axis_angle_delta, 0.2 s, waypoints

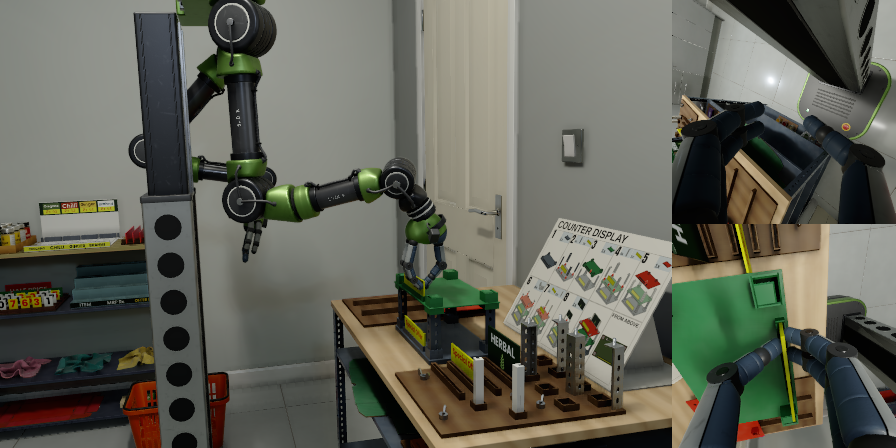R 430 -369 165, -10 1 -100, -99 3 10, 0, tips 0 -9 145, 12 7 147, -12 8 147. L 75 130 165, -21 -64 -74, -24 77 -59, 40, tips 0 29 146, 12 -28 146, -12 -28 147. Base. Camera 16 -1549 474, 19 97 -14, 98 -19 -3

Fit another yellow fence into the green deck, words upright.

right position: 0.0 -0.1 -0.5; rotation: -0.25 -0.77 0.59 1.0; thumb: 0.0 0.8 -0.3; index: 0.0 -0.8 -0.4; middle: 0.0 -0.8 -0.3
left position: 0.1 -0.1 0.0; rotation: 0.35 -0.89 0.30 0.2; thumb: 0.0 0.1 0.0; index: 0.0 0.0 0.0; middle: 0.0 0.0 0.0
base: 0.0 0.0 0.0
